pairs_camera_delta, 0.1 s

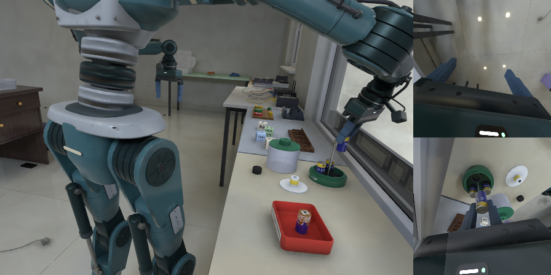R 408 2 730, -25 78 57, -83 12 -54, 25. L -170 -182 1104, -6 94 33, -85 -22 48, 110. Base. Camera 369, 6 -94 -33

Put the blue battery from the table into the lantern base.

R: position x=+5 y=+43 z=+17 rotation rx=-0.1 ry=+0.4 rz=-0.4 grip=-25 | L: position x=+0 y=+0 z=+0
